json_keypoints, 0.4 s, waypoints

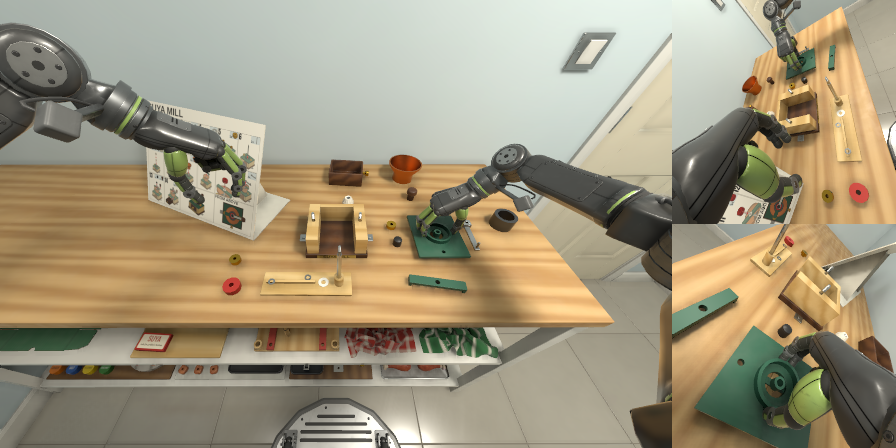R 532 -274 35, 0 0 -100, -1 100 0, 63, tips 15 7 125, 24 85 125, 6 85 125, -10 40 59, -21 40 53. L 430 210 244, 0 0 -100, -43 90 0, 44, tips 15 -17 124, 24 -76 125, 7 -77 126, -10 -40 66, -21 -39 59. Base. Head 0 46. Camera 104 0 500, 70 0 -72, 0 -100 0
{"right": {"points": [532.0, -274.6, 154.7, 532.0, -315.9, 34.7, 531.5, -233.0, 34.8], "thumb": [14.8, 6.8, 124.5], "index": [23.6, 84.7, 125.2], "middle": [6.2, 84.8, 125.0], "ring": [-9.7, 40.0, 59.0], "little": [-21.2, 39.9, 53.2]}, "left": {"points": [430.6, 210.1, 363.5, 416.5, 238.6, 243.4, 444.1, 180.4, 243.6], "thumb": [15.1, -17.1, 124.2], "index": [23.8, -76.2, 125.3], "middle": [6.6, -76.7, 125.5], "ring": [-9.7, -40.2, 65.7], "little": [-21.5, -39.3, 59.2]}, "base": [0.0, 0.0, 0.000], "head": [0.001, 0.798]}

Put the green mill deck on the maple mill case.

{"right": {"points": [532.1, -271.1, 170.5, 531.9, -305.9, 50.6, 532.1, -237.4, 50.3], "thumb": [15.9, 30.0, 122.5], "index": [22.7, 73.4, 124.3], "middle": [6.2, 72.4, 123.0], "ring": [-9.7, 41.0, 56.7], "little": [-21.1, 40.7, 51.9]}, "left": {"points": [429.9, 210.0, 363.6, 416.2, 239.0, 243.5, 443.6, 180.0, 243.7], "thumb": [15.2, -17.2, 124.3], "index": [23.8, -76.7, 125.3], "middle": [6.5, -77.3, 125.5], "ring": [-9.7, -39.8, 65.5], "little": [-21.3, -39.3, 59.1]}, "base": [0.0, -0.7, 0.000], "head": [0.015, 0.796]}
